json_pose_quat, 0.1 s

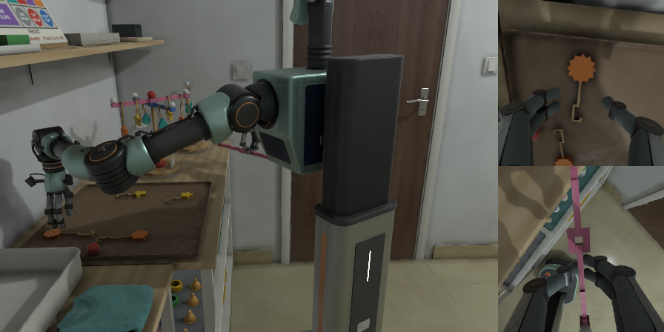R 645 -136 899, 0 -1 -100, 23 -97 1, 2, tips 0 -10 145, 12 9 146, -12 9 146. L 420 641 885, -1 1 -100, 89 -46 -1, 62, tips 0 40 146, 12 -39 147, -12 -39 147. Base. Camera -750 694 1390, 81 -48 -33, -51 -86 -2
{"right": {"position": [0.645, -0.136, 0.899], "rotation": [0.003, 0.993, 0.118, 0.002], "gripper": 0.002, "thumb": [0.000, -0.010, 0.145], "index": [0.012, 0.009, 0.146], "middle": [-0.012, 0.009, 0.146]}, "left": {"position": [0.420, 0.641, 0.885], "rotation": [0.006, -0.855, -0.519, 0.001], "gripper": 0.062, "thumb": [0.000, 0.040, 0.146], "index": [0.012, -0.039, 0.147], "middle": [-0.012, -0.039, 0.147]}, "base": [0.000, 0.000, 0.000]}

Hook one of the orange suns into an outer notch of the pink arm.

{"right": {"position": [0.646, -0.136, 0.899], "gripper": 0.000, "thumb": [0.000, 0.014, 0.132], "index": [0.012, -0.011, 0.135], "middle": [-0.012, -0.010, 0.137]}, "left": {"position": [0.435, 0.659, 0.897], "rotation": [0.015, -0.857, -0.515, -0.001], "gripper": 0.064, "thumb": [0.000, 0.042, 0.146], "index": [0.012, -0.040, 0.147], "middle": [-0.012, -0.040, 0.147]}}
